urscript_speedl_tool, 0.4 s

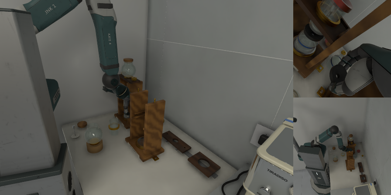R -53 426 729, 7 99 -7, 75 -1 66, 45, tips 15 16 124, 21 76 125, 4 77 125. Base. Camera 540, 2 41 91, 100 -4 0

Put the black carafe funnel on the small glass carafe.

speedl(in_tool([-0.019, 0.171, 0.023, -0.08, -0.05, -0.04]), a=5)
rq_move(173)
set_thumb([0.000, 0.000, 0.000])
set_index([0.000, 0.000, 0.000])
set_middle([0.000, 0.000, 0.000])
set_base([0.000, 0.000, 0.000])
